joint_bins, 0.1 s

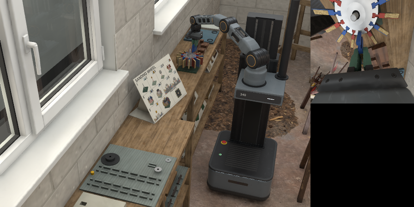R joints 127 58 50 0 73 66, -314 -488 171, 1 1 -100, -24 -97 -1, 9. Torso joints 489. Base. Camera 2515 132 1437, -81 -27 -53, -31 95 0

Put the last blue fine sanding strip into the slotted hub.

128 129 128 128 127 128 1 128 128 128 128
